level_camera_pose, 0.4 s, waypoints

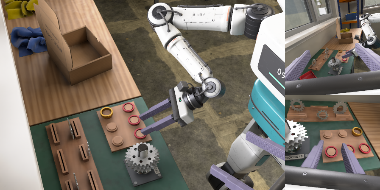R 8 1031 840, -82 57 -8, -9 0 100, 51. L 213 770 539, -71 14 69, 70 4 71, 128. Camera 1099, 0 73 69, 100 0 0
R502758460418557492491500600051 L553693385429514569570504571128

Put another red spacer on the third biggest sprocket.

R499767460418557492491500600051
